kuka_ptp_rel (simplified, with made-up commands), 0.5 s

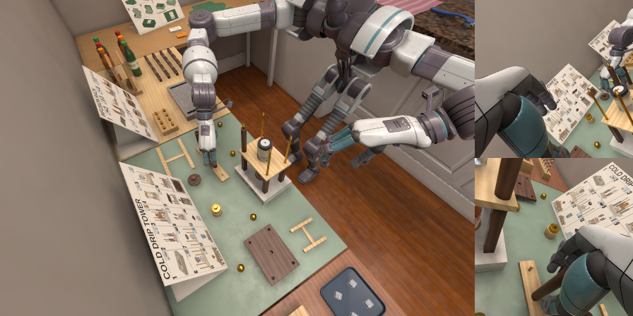R joints 117 32 -93 95 76 -49 17, 794 44 94, 0 0 -100, 64 77 0, 40, tips 21 28 153, 34 88 155, 9 88 154. L joints 90 94 -38 112 115 -53 -17, 630 453 394, 28 -19 -94, -77 54 -34, 69, tips 21 -13 153, 29 -102 155, 5 -103 155. Torso joints 388. Base. Camera 1012 570 861, -31 -48 -82, -81 59 -4

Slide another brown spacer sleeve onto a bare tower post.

R: PTP_REL {A1 -0.05, A2 -0.02, A3 -0.01, A4 -0.08, A5 0.02, A6 0.04, A7 -0.06}
R: GRIP(28.6)
R: SET_thumb({thumb_x -0.1, thumb_y 6.3, thumb_z 0.0})
R: SET_index({index_x 0.0, index_y -6.0, index_z 0.0})
R: SET_middle({middle_x 0.0, middle_y -5.1, middle_z 0.0})
L: PTP_REL {A1 0.00, A2 -0.09, A3 0.02, A4 -0.04, A5 -0.09, A6 -0.05, A7 0.05}
L: GRIP(69.1)
